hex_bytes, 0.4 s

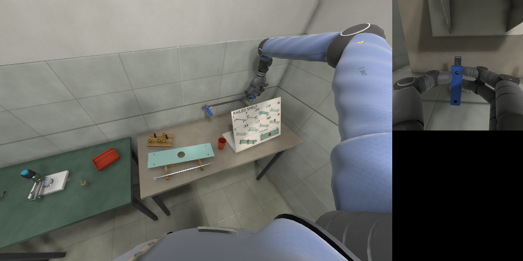R 443 584 892, 0 100 2, -95 1 -32, 18, tips 0 -22 158, 15 18 159, -15 18 159. Base. Camera 794, 0 74 68, 100 0 0

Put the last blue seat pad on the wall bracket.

8108059717E37F9800FA2800800800800800800800800800800800800
